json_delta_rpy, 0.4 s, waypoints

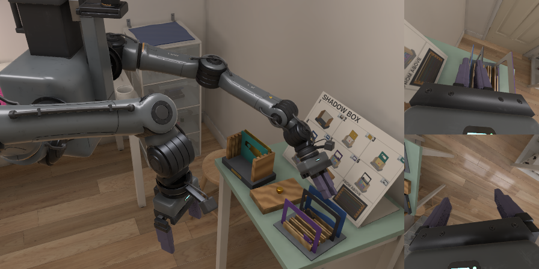R 393 -356 345, 7 3 -100, -39 -92 -5, 94. L 779 18 144, 53 -58 -62, -74 -67 0, 16. Base. Camera 516 -902 999, -12 80 -59, 99 15 1

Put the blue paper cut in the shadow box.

{"right": {"position": {"x": -0.2, "y": -0.2, "z": 0.0}}, "left": {"position": {"x": 0.2, "y": 0.2, "z": -17.1}, "rotation": {"roll": 0.0, "pitch": -0.1, "yaw": 0.0}, "grip": 0.00}, "base": {"forward": 0.1, "left": 0.2, "turn_left": 0.0}}
